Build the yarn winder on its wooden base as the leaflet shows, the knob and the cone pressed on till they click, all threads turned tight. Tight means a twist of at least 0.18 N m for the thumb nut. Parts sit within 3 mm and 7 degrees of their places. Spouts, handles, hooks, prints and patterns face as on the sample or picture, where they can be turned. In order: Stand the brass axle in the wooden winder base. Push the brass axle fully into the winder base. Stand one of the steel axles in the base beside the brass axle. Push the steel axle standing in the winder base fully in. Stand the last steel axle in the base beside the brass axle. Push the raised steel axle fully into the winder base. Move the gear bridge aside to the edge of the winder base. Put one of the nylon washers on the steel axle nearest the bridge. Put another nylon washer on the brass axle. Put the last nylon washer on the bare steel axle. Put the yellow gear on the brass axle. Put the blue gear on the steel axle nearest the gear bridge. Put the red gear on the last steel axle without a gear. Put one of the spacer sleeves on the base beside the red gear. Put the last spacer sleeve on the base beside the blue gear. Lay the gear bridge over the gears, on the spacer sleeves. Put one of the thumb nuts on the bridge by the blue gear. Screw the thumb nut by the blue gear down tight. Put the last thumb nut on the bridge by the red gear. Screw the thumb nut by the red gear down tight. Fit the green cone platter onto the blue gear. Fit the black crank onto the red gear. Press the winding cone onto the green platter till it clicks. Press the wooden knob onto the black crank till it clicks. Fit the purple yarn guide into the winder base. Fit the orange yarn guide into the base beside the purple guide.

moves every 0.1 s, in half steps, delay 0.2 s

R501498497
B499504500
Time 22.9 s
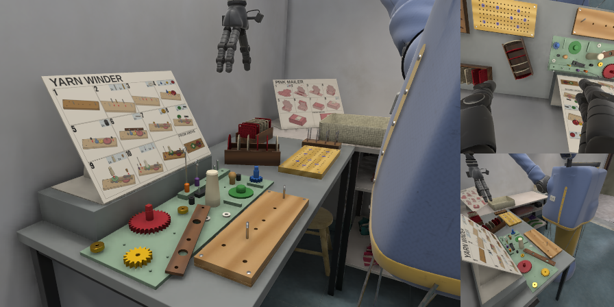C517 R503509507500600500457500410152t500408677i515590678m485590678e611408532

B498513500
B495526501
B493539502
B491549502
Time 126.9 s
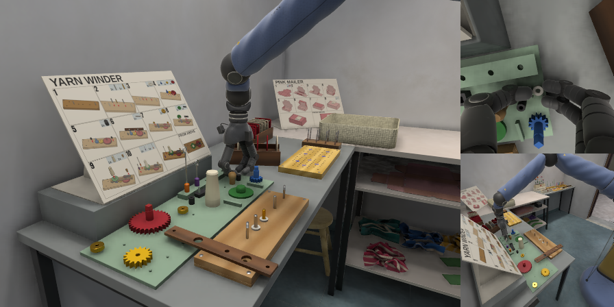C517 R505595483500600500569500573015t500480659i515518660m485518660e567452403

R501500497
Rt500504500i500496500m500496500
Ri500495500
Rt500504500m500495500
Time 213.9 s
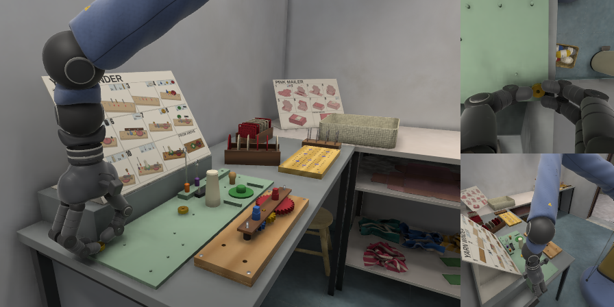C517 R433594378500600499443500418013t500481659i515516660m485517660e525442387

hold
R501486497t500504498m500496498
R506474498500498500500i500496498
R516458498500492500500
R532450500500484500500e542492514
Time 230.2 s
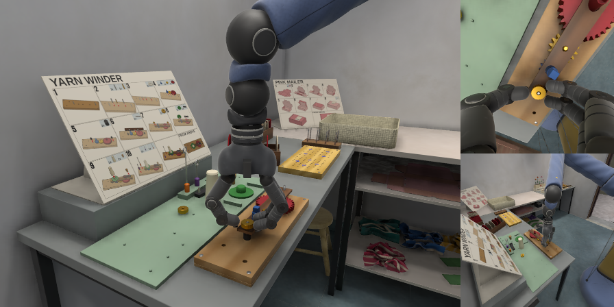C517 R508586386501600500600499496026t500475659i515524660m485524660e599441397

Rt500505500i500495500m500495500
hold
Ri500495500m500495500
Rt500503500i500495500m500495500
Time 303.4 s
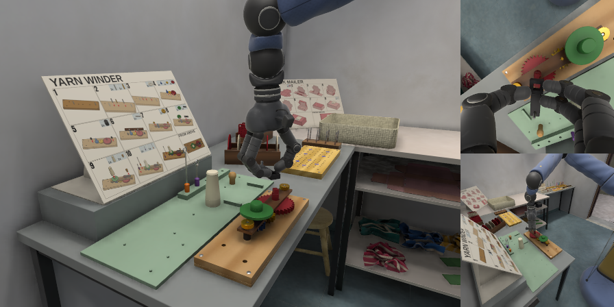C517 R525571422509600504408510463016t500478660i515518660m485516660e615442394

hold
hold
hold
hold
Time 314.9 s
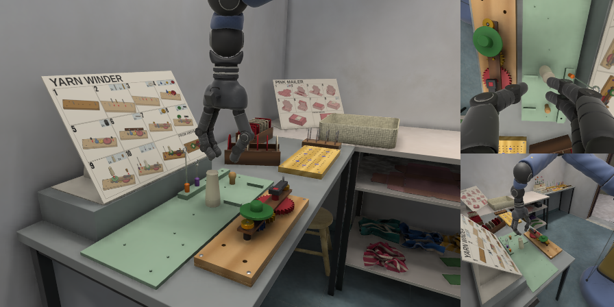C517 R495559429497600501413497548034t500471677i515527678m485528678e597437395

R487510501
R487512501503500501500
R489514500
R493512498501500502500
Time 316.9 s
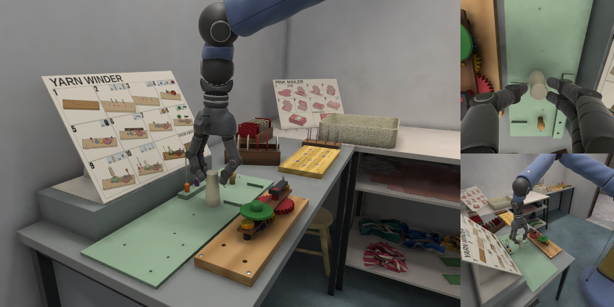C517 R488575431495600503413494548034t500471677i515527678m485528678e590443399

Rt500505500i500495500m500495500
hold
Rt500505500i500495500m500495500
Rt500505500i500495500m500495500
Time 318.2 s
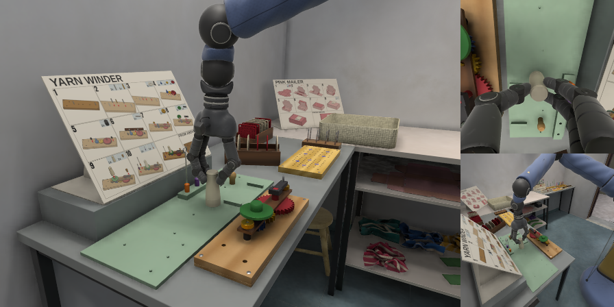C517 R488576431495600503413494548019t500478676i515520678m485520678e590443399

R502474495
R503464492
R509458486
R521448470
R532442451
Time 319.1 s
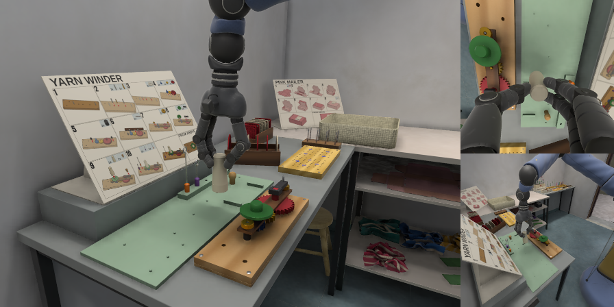C517 R495561421495600504413493548019t500478676i515520678m485520678e602439395

R555470421
R552472424m500476489
R544482436
R533494453
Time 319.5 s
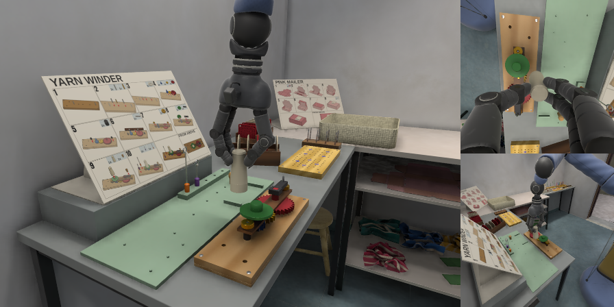C517 R507554405494600504413493548018t500479676i515520678m485520678e617438391

R519508471
R509516484
R503512492
hold
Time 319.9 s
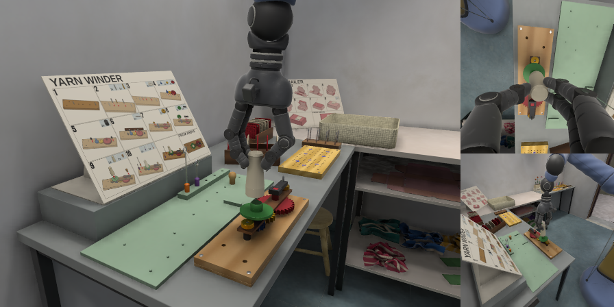C517 R514553395495600504413493548018t500479676i515520678m485520678e624440390

hold
hold
R501498497
R504502499501500502500
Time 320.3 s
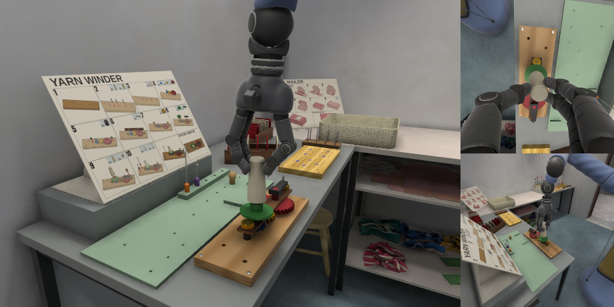C517 R514555394495600504413494549018t500479676i515520678m485520678e624441390

R504506499
R501508497503500501500
R501508497
R501508497
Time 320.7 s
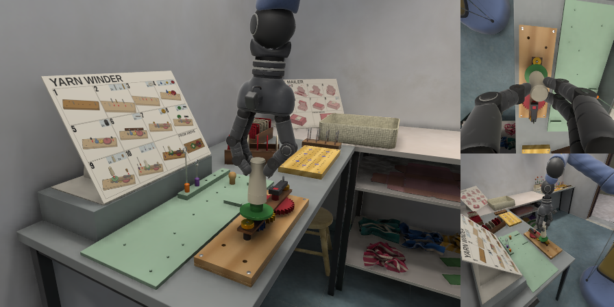C517 R515556395494600504413493548018t500479676i515520678m485520678e625442391

R501508497
R501508497
R500508496
R500508496
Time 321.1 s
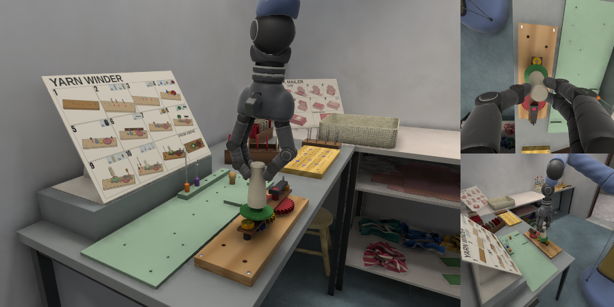C517 R514558395494600505413493548018t500479676i515520678m485520678e624443391

R501508497
R501508497
R501508497
R501512497
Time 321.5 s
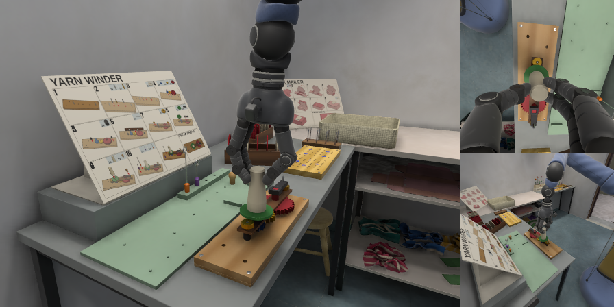C517 R514561395494600505413493548018t500479676i515520678m485520678e624444392

R501518497
R501522497t500530486
R501524497
R502526499
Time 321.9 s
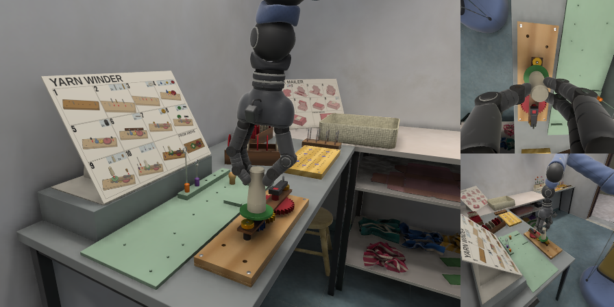C517 R514561395494600505413492548018t500480675i515520677m485520677e624445393

hold
hold
R501526497
hold
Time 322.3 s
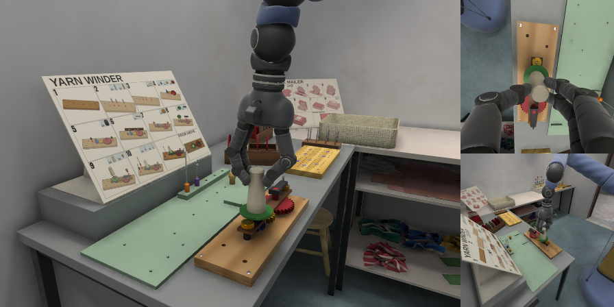C517 R514561395494600505413492548018t500480675i515521677m485520677e624445393

hold
R501510497t500527487i500477491m500477491
R501498497t500520491i500483494m500483494
R501498497t500507497i500494498m500494498
R500498496t500499500i500501500m500501500
Rt500499500i500502500m500502500
Rt500498500i500503500m500503500
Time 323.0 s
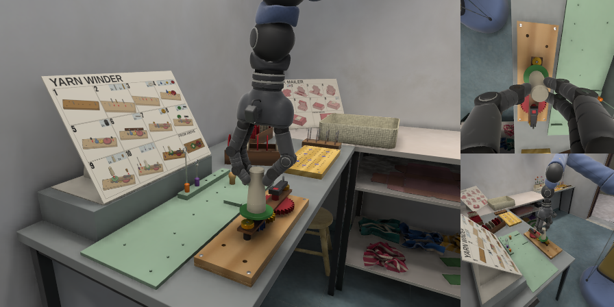C517 R514561395494600505413493548019t500479675i515521677m485521677e624445392

Rt500497500i500503500m500503500
hold
hold
R501496497t500498500i500502500m500502500
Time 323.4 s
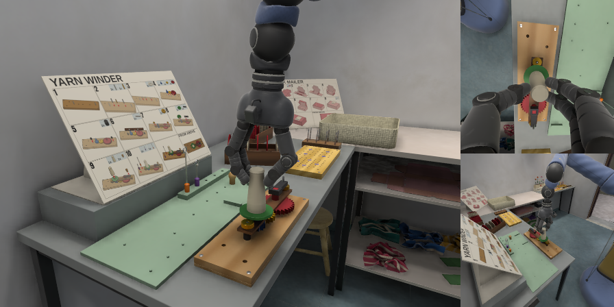C517 R514561395494600505413493548025t500476675i515524677m485524677e624445392

R501486497t500497501
R501474497m500502501
R501460497t500498501i500501501
R500450500e506470483
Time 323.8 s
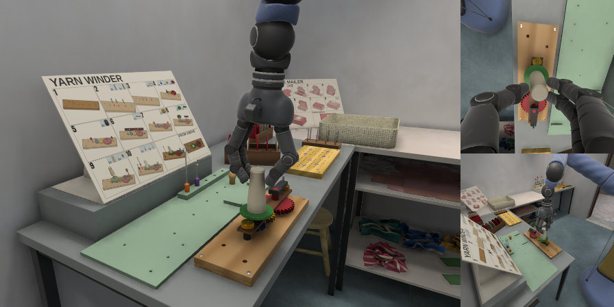C517 R514560395494600505413493548031t500473676i515527677m485526677e624445392

R498446511e498438467
R496450527t500499500e491436465
R491472555e485468484
R487498578498500501500t500503500i500496500m500497500
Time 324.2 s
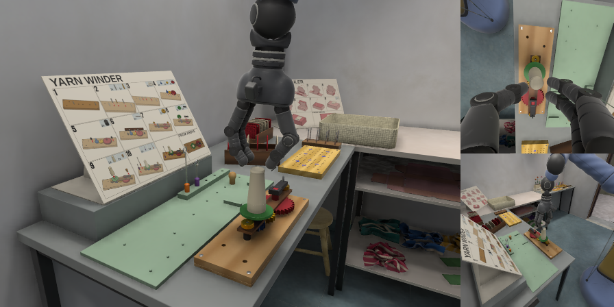C517 R514550397495600505413493548033t500472676i515528678m485527678e625436387

R485518594t500506499i500495499m500495499
R484528596499500498500t500503500i500497500m500497500
R483532595t500506498i500494498m500494498
R482532593t500499500i500501500m500500501
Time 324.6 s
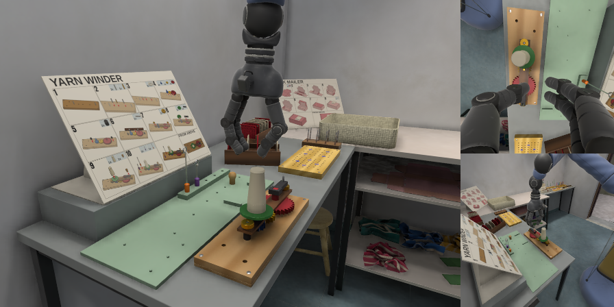C517 R511551414495600503413494548027t500475676i515524678m485524678e620433387

R485534594t500499501i500501500m500501500e452520525
R485534594502500499500e447518523
R485534594m500501500e441522525
R484536596e439526526
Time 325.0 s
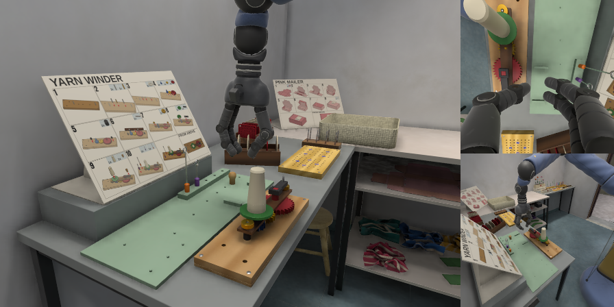C517 R507558435496600502413496548025t500475676i515523678m485523678e610436392

R485538594501502502500e437526525
R487544587e435532525
R488550573502500499500e441538525
R491554553e452542525
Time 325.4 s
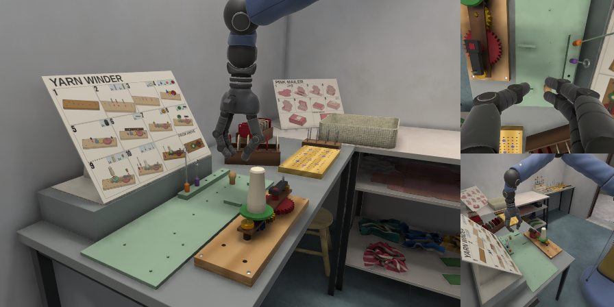C517 R504567455497600501413497549026t500475677i515523678m485524678e597439396

R496548529e471538520
R498534511e486530514
R502516499e493520509
Re495510504
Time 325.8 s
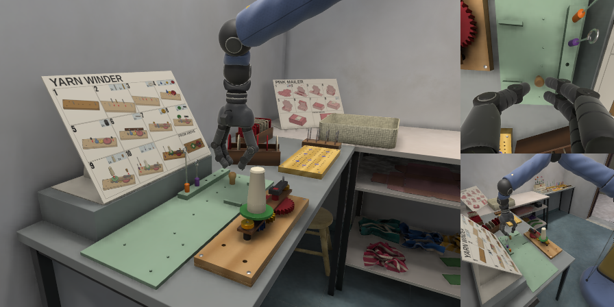C517 R502578466498600501413497548026t500475677i515523678m485524678e587445400

hold
hold
hold
hold
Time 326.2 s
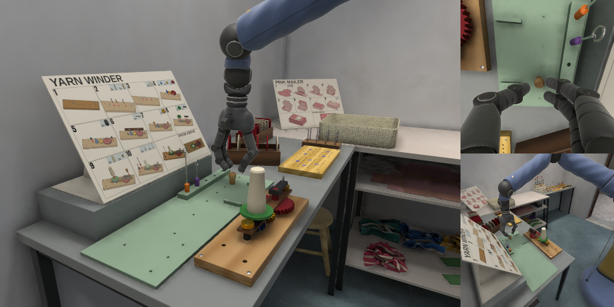C517 R502580466497600502413497548026t500475677i515523678m485524678e586447401

R501498497
R501498497
R501498497
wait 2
R499510496
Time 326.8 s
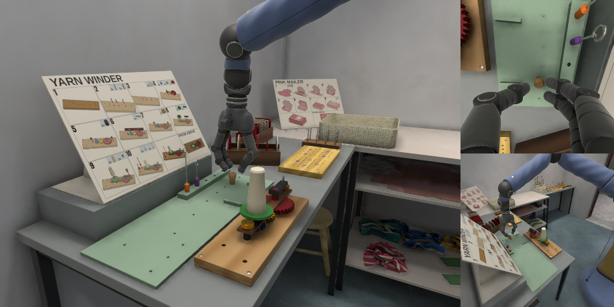C517 R502580466497600502413497548026t500475677i515523678m485524678e586447401

R498526494
R499530496
R501520497
R501506497
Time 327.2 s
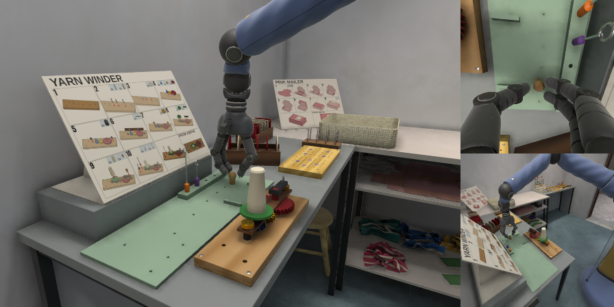C517 R502584465497600502413497548026t500475677i515523678m485524678e586448402

R500500496
hold
Rt500505500i500497500m500496500
Ri500496500m500495500
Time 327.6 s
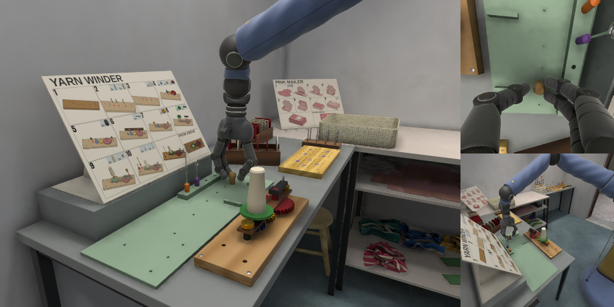C517 R501587465497600502413497548026t500475677i515523678m485524678e585450402

Rt500505500m500495500
Rt500505500i500496500m500495500
Rt500505500i500496500m500495500
Rt500501500i500496500m500499500
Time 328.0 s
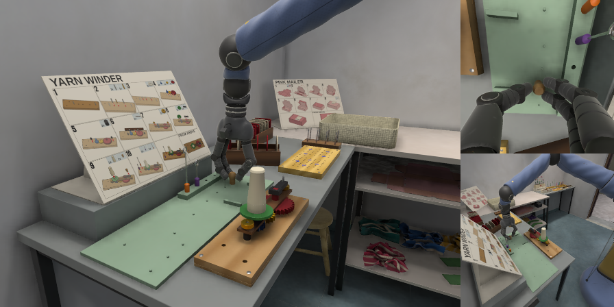C517 R501587465497600502413497548017t500480677i515520678m485519678e585450402

Rt500505498i500497499m500496499
R501496497t500514494i500491497m500490496
Rt500523489i500485493m500483493
Rt500523488i500483492m500483492
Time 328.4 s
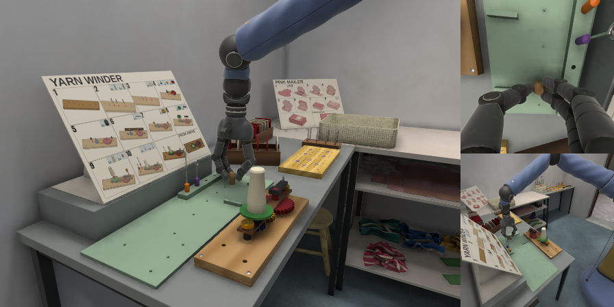C517 R501587465497600502413497548013t500482677i515518678m485517678e585450402

Rt500523489i500481492m500482492
Rt500522490m500482493
hold
hold
R501484497
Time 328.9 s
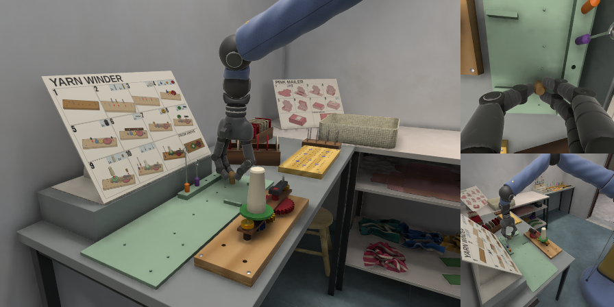C517 R501587465497600502413497548010t500484676i515518677m485516677e585450402

R504472494
R510458487
R518450480
R530448467e547494494
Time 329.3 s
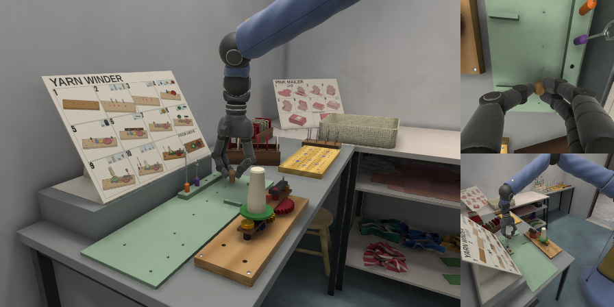C517 R502584465497600502413496548010t500484676i515518677m485516678e586449402

R542450454
R548458447e558482484
R551466444e540452470
R554468440e526426456
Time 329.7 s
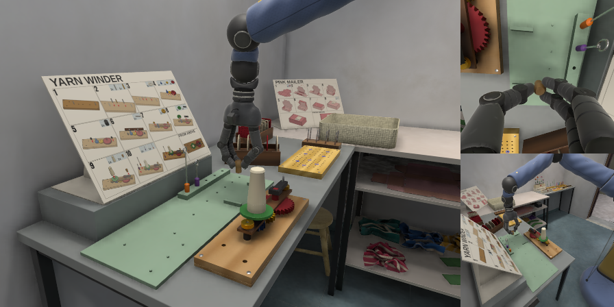C517 R508574459497600502413496548010t500484676i515518677m485516678e598446400

R560468434e523418448
R566468432e541438452
R566468432e560464462
R563474435e562480467
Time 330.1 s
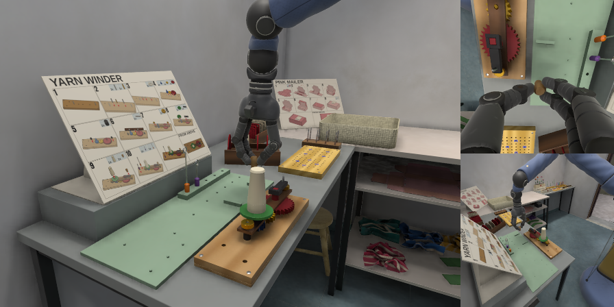C517 R519568447497600503413496548010t500484676i515518677m485516678e607432390

R550484446
R536494460
R520506475
R510514487
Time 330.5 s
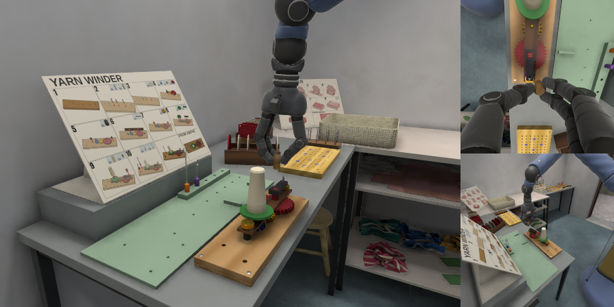C517 R532563434496600503413495549010t500484676i515518677m485516678e620424381

R504512494
hold
hold
hold
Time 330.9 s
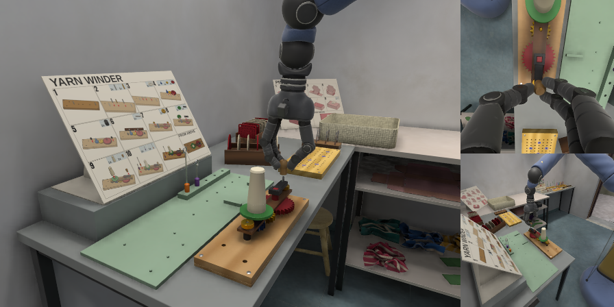C517 R535565431497600502413496549010t500484676i515518677m485516678e623425381

hold
hold
R499498498500500504500
R502498499501500508500
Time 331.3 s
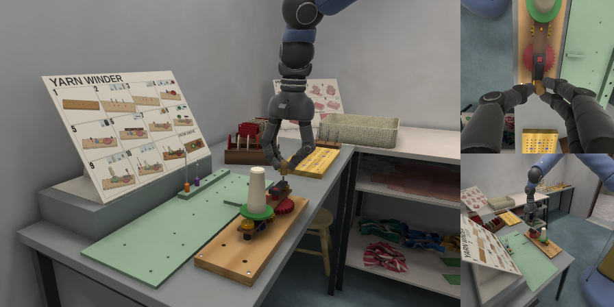C517 R535565431497600502413496549010t500484676i515518677m485516678e623425381

R502498499501500508500
R503500501
R502504499501500502500
R502508499
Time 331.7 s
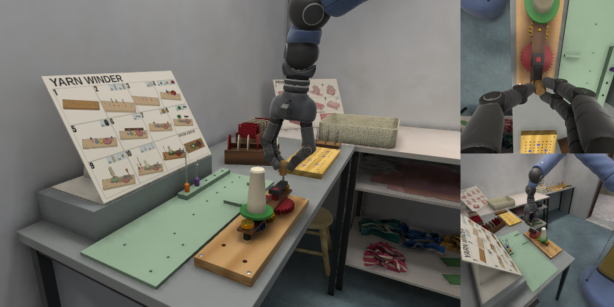C517 R535566431493600502413492548010t500484676i515518677m485516678e627427380

R501508497
R501506497
R501510497
R501514497
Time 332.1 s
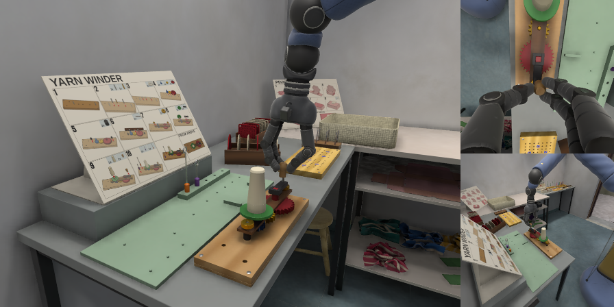C517 R535567432492600503413492548010t500484676i515518677m485516678e627428381

R501520497
R501524497i500482494
R502498499500500500500
hold
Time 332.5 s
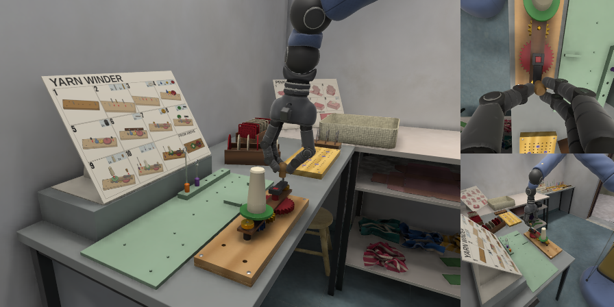C517 R535568432492600503413491548009t500485675i515518677m485516677e627429382

hold
hold
hold
hold
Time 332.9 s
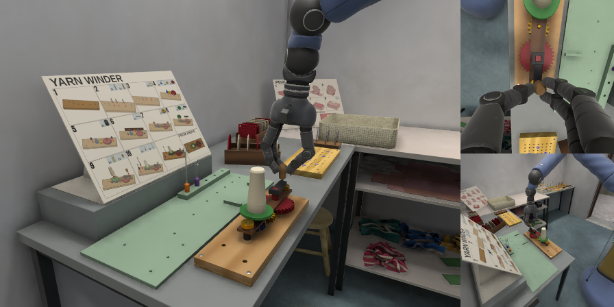C517 R535568432492600503413492548009t500485675i515519678m485516678e627429382

hold
R501500497t500524488i500480492m500481492
R500504496
R500506496
